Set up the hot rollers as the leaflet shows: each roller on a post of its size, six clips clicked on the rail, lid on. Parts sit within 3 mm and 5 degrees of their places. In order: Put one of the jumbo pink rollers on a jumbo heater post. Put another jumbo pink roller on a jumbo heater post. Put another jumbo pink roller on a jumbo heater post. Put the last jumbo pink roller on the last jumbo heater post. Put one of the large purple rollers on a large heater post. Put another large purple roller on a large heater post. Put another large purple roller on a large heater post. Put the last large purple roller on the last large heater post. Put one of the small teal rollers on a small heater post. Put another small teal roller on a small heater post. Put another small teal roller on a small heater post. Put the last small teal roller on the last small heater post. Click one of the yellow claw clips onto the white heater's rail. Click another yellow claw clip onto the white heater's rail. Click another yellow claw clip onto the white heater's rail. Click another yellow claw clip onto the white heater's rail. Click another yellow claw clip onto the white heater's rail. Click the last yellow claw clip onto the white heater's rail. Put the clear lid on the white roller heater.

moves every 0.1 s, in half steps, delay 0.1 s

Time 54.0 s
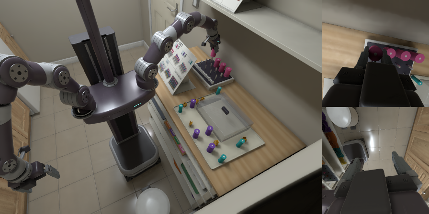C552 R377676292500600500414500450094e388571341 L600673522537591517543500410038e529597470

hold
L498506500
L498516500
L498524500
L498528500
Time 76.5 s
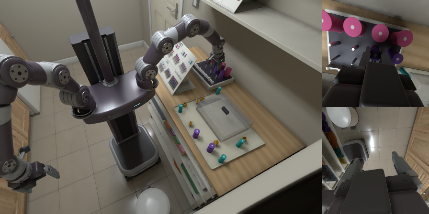C552 R377676291500600500414500450094e388571341 L601688488526596513544500410031e534594455

hold
hold
L498496498
L498478498
L498460496
L499446482500504498500
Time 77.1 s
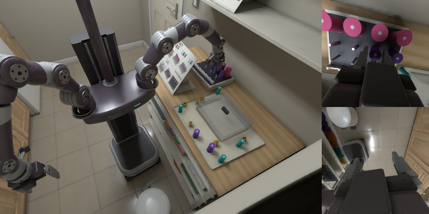C552 R377676292500600500414500450094e388571341 L601685488526596513544500410043e533592454

L498446462500508500500
L498460430500516500500
L498480402500522500500
L495494387500526500500
L493498385500526502500
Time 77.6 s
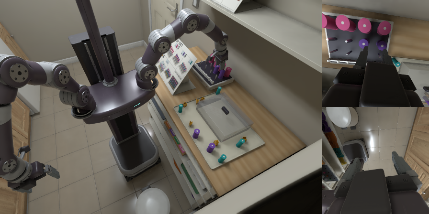C552 R377676292500600500414499450094e388571341 L601676471528595510532500405043e528583444

L491500387498526502500
L489500387498526500500
L487500387498528500500
L485498387498528502500
L483500387498526502500
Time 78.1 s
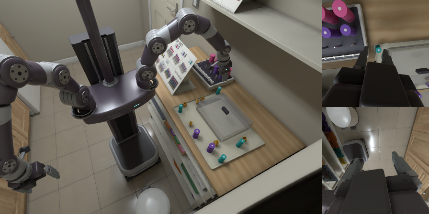C552 R377676291500600500414499450094e388571341 L598676442529596503508501400043e525579432

L480500389498526500500
L477500386498528500500
L474498388498528500500
L472500388498526500500
L470500390498526500500
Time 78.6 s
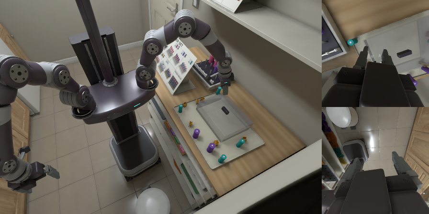C552 R377676291500600500414500450094e388571341 L593676413529596496485501401043e521577421

L466500390498526502500
L466498392498528502500
L464498392498528500500
L462498392498528500500
L458500393498526502500
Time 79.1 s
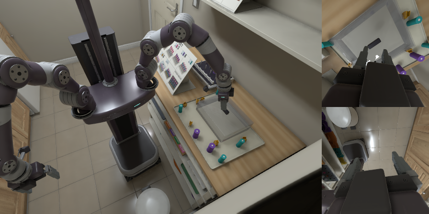C552 R377676291500600500414500450094e388571341 L584676384528596489462501408043e518577410

L458502395498526502500
L456506397498526500500
L454508397498528500500
L452514399498528500500
L452524403498526502500
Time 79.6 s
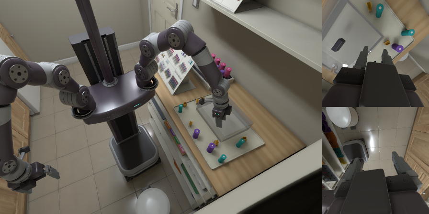C552 R377676291500600500414500450094e388571341 L573678357524596483441501419043e515579398

L455538411498522502500
L462548428498520500500
L475546454
L487538479498506500500
L496522496
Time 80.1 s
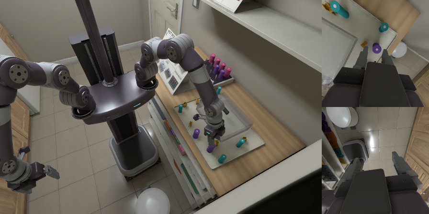C552 R377676291500600500414500450094e388571341 L563688339521596480429501429043e516586388

L498510500
hold
hold
L500500502
hold
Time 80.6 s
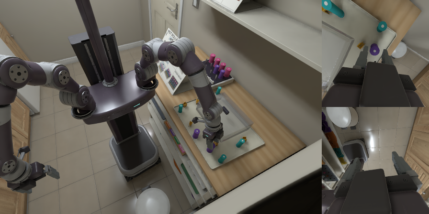C552 R377676291500600500414500450094e388571341 L563690338520596479429500430043e516587387

hold
hold
L500498504
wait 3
L502504502
L504512502
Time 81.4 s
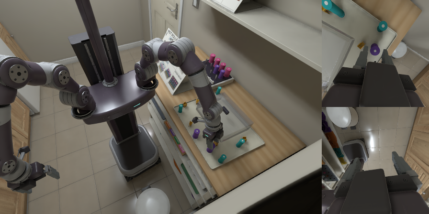C552 R377676291500600500414500450094e388571341 L563691339520596479429500430043e516587387

L502526502
L502534502
L500530502
L500518500
L498508502
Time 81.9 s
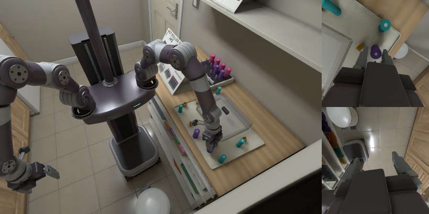C552 R377676291500600500414500450094e388571341 L564698339520596479429500430043e519591385

hold
hold
L500500502500500500460
L500500502500500500460
L500500502500500500469
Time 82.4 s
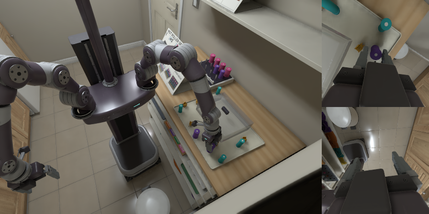C552 R377676291500600500414500450094e388571341 L564698339520596479429500430031e519592385

hold
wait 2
L500480502
L502458506
L507430520500496500500
L514410537500492500500
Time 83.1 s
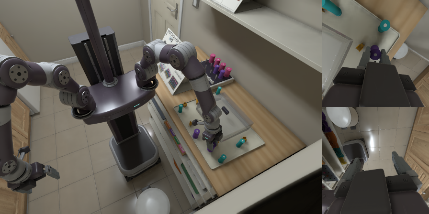C552 R377676291500600500414500450094e388571341 L564693339521596479429500430031e517587388

L523414559500486500500
L534426578500480500500
L539444590500476500500
L538456598502476500500
L538466604502474500500
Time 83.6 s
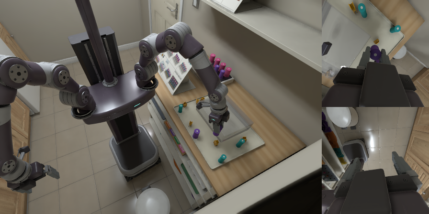C552 R377676291500600500414500450094e388571341 L571675355523595481439499421031e513577400

L536472606502474500500
L536478608502474500500
L536482610502472500500
L532486612502472500500
L529486614502472500500
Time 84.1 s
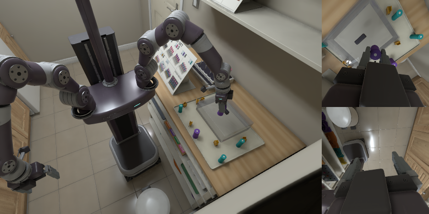C552 R377676291500600500414500450094e388571341 L581668385527596488461499408031e513572414

L528490612502474500500
L528494612502474500500
L525494614502472500500
L523496616502472498500
L519498615502472498500
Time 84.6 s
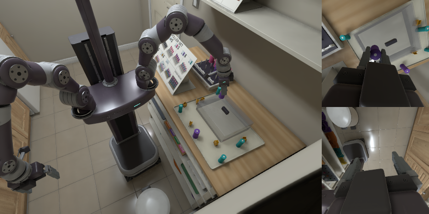C552 R377676291500600500414500450094e388571341 L588666413528596495484499401031e515572424

L517498615502472500500
L517498617502472500500
L515498615502474500500
L511498615502474500500
L509498617502472498500
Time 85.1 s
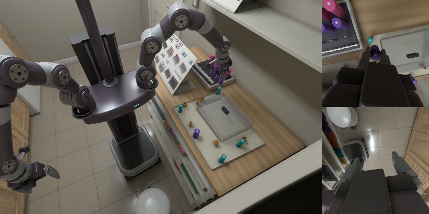C552 R377676291500600500414500450094e388571341 L593666443529596501508499400031e518574434

L507498617502472498500
L505498617502472500500
L505498617502472500500
L503498616502472498500
L499500616502474498500
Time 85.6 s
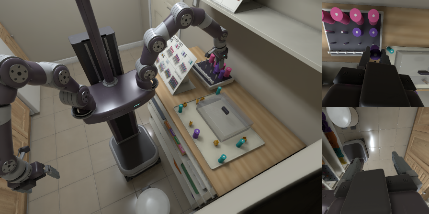C552 R377676291500600500414500450094e388571341 L595666473527596509532499405031e522579446

L497504614502474500500
L496514608502474500500
L495524594502476500500
L496528566502484498500
L498526536502492498500
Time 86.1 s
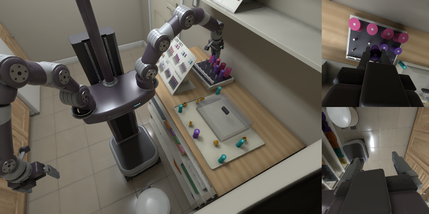C552 R377676292500600500414500450094e388571341 L594669498525596514550500414031e526585457

L499518512
L500508502
hold
hold
L498498500
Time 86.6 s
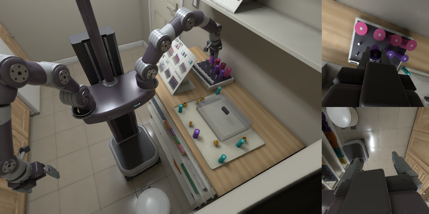C552 R377676292500600500414500450094e388571341 L594674502525596516553500415031e527588459

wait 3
L498498498
L496498496
hold
hold
L500496500
hold
L500502500
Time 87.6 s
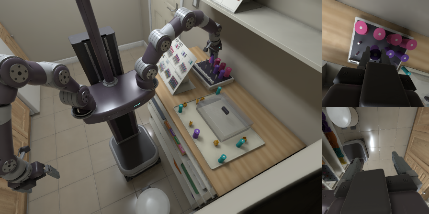C552 R377676292500600500414500450094e388571341 L594674502525596516553500415031e527588459

L500510500
L500518500
L498524500
L498534500
L498544500
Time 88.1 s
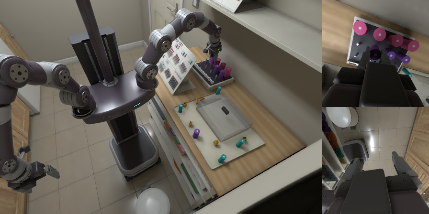C552 R377676292500600500414500450094e388571341 L595677502525596516553500415031e528590460

L500546500
L500536500
L500522500
hold
hold
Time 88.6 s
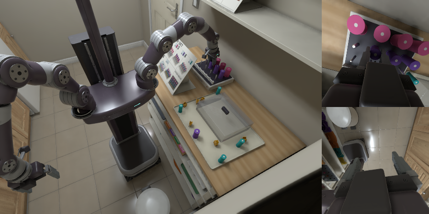C552 R377676291500600500414500450094e388571341 L594688502525596516553500415031e531595462

hold
L500498500500500500511
hold
L498500498
hold
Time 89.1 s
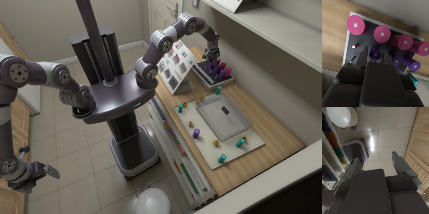C552 R377676292500600500414500450094e388571341 L595688502525596516553500415042e531595462

L498488500
L498470500
L497452490
L496442474500498500500
L495452446500494500503
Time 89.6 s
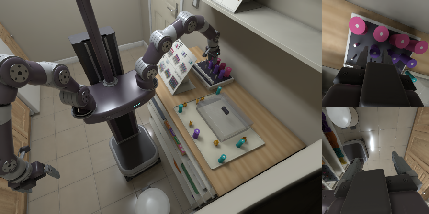C552 R377676292500600500414500450094e388571341 L594681501525596516554500416042e528590459

L493470417500492500500
L488488397500492500500
L486496391498492500500
L484500391498490502500
L482500393498490502500
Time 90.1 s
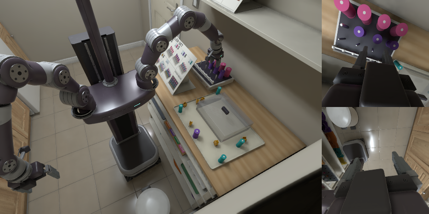C552 R377676291500600500414499450094e388571341 L592676478524595518560500420045e524581444

L478500391498490500500
L476500392498492500500
L476498392498492500500
L474500392498490502500
L472500394498490502500
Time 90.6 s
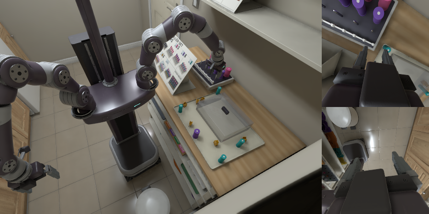C552 R377676291500600500414499450094e388571341 L587676452523595520566500425045e520577433

L468500394498492500500
L466500396498492500500
L464500398498490502500
L462502398498490502500
L460502397498492500500
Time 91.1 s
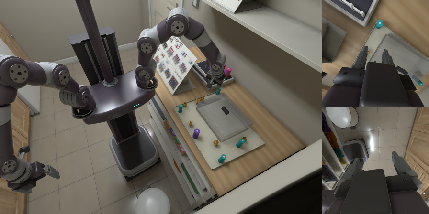C552 R377676291500600500414500450094e388571341 L579675425521595522572500431045e515575421

L458500397498492500500
L456500399498490502500
L454502399498490502500e491500455
Re498498496 L452504401498492502500e493500453
L452506403498492502500
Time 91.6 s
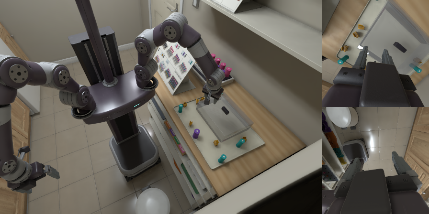C552 R377676291500600500414500450094e388571340 L567676395519595524578500438045e510575407

L449508405498490502500
L447512405496490500500
L445520409496492500500
L449532415498492502500
L452548423498492502500
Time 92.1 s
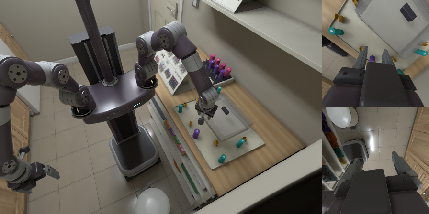C552 R377676291500600500414500450094e388571340 L553679371517595525583500444045e508579393

L465552444498494502500
L482544471
L492530492
L498516500498500500500
hold
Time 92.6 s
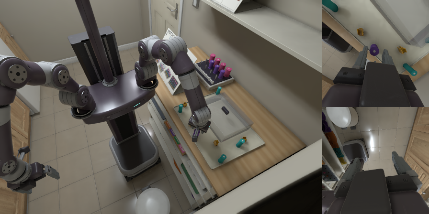C552 R377676291500600500414500450094e388571341 L547690361515596525585500447045e509585386

hold
hold
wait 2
L500500504
L500500506
hold
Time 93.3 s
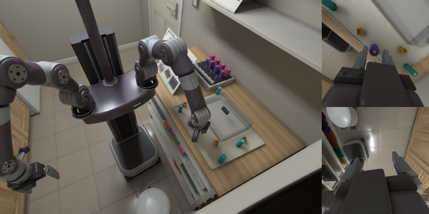C552 R377676291500600500414500450094e388571341 L547690361516596525585500447045e509585386

hold
hold
L500506502
L498514502
L498526502
L498534502
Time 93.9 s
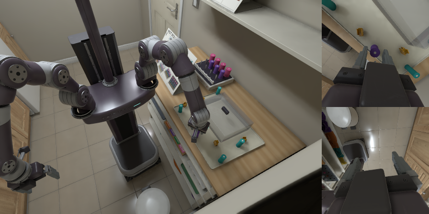C552 R377676291500600500414500450094e388571341 L547694361516596525585500447045e510587385

L500530502
L500520502
L500508502
hold
hold
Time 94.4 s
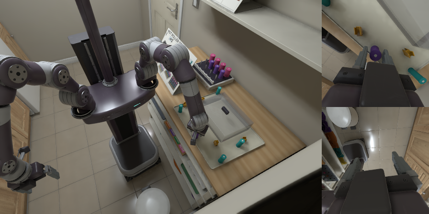C552 R377676291500600500414500450094e388571341 L547699361515596525585500447045e511590383

L500498502500500500460
L500500500500500500460
L500500502500500500468
L500500502
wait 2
L500480502
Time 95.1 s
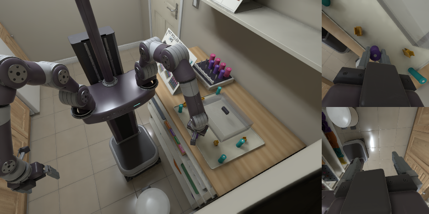C552 R377676291500600500414500450094e388571340 L547699361516596525585500447031e511590383

L502456504
L513428517
L526412534500502500500
L541414550500504500500
L554426567502506500500
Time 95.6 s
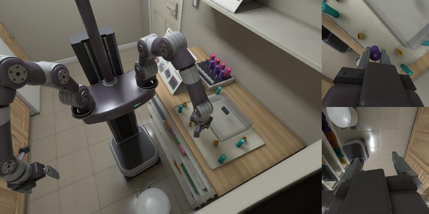C552 R377676291500600500414500450094e388571341 L552681367516596524584499446031e508580392

L564444578502508500500
L565456584502508500500
L565464590502508500500
L563472594502508498500
L560478598502508498500
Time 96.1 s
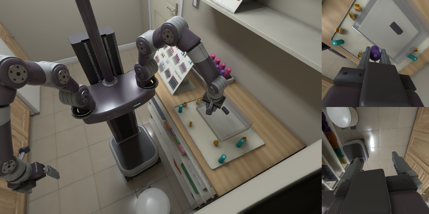C552 R377676291500600500414500450094e388571340 L569670388517596523580500440031e511574406

L558480600502508498500
L554484601502508498500
L550488603502508498500
L546492605502508500500
L542492607502510500500
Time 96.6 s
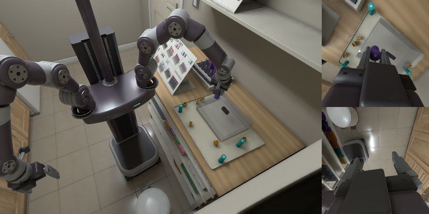C552 R377676291500600500414500450094e388571340 L583667414519596521575500434031e515573417

L538494610502510498500
L534494610502508498500
L527496614502508498500
L524498612502508500500
L519498615502508500500
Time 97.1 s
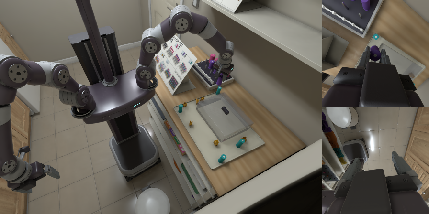C552 R377676291500600500414500450094e388571340 L591666442521596520569500428031e520574429

L515500615502508498500
L511500615502508498500
L505498615502508500500
L501498614502508500500
L497498616502508498500
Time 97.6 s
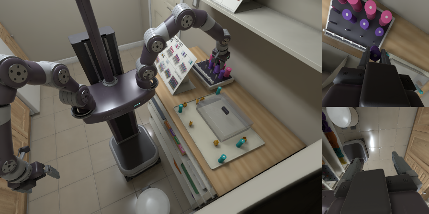C552 R377676291500600500414500450094e388571340 L594666471522596518564500423031e523578442

L493498616502508498500
L487498615502508500500
L483500615502508500500
L481504613500508500500
L480514607502508500500
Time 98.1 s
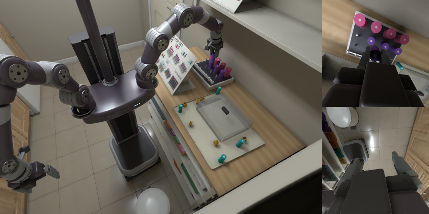C552 R377676292500600500414500450094e388571340 L591667501524596516557499418031e524583457

L478524599502508500500
L482530569
L490528537502502498500
L495520514
L498510502
